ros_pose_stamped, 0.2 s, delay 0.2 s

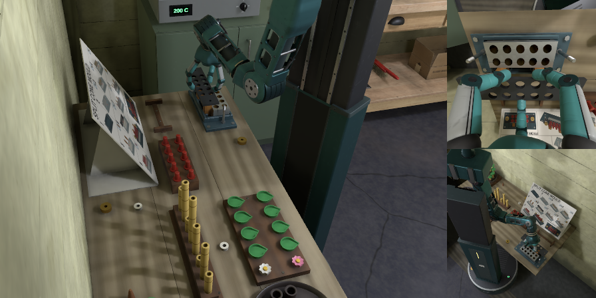R -13 -380 928, 2 -4 -100, 86 52 0, 57, tips 0 -30 150, 26 15 150, -43 25 152. Base. Camera 910 544 1741, -57 -51 -64, -70 71 6
pose: {position: {x: -0.0126, y: -0.3797, z: 0.9280}, orientation: {x: 0.491, y: 0.871, z: -0.010, w: 0.019}}
gripper: {position: 0.0566}
thumb: {thumb_x: 0.0000, thumb_y: -0.0301, thumb_z: 0.1502}
index: {index_x: 0.0261, index_y: 0.0151, index_z: 0.1504}
middle: {middle_x: -0.0429, middle_y: 0.0248, middle_z: 0.1521}
base: {forward: 0.0000, left: 0.0000, turn_left: 0.000}

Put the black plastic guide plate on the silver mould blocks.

pose: {position: {x: -0.0130, y: -0.3800, z: 0.9247}, orientation: {x: 0.492, y: 0.871, z: -0.011, w: 0.019}}
gripper: {position: 0.0413}
thumb: {thumb_x: -0.0010, thumb_y: -0.0239, thumb_z: 0.1480}
index: {index_x: 0.0032, index_y: 0.0141, index_z: 0.1424}
middle: {middle_x: -0.0089, middle_y: 0.0098, middle_z: 0.1411}
